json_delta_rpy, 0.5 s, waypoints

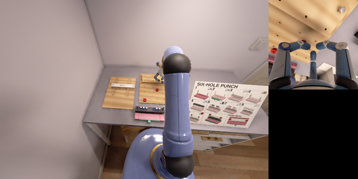R 611 -21 82, 3 0 -100, 1 -100 0, 18, tips 0 -17 132, 15 8 132, -15 9 132. Base. Head 5 52. Camera 15 157 704, 62 5 -78, 8 -100 0

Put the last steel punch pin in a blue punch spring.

{"arm": {"position": {"x": 114.2, "y": -21.7, "z": -9.0}, "rotation": {"roll": 0.1, "pitch": -1.5, "yaw": 0.0}, "thumb": {"thumb_x": 0.0, "thumb_y": 0.3, "thumb_z": -0.2}, "index": {"index_x": 0.1, "index_y": -0.4, "index_z": 0.1}, "middle": {"middle_x": -0.1, "middle_y": 0.1, "middle_z": -0.1}}, "head": {"pan": 0.0, "tilt": -0.1}}
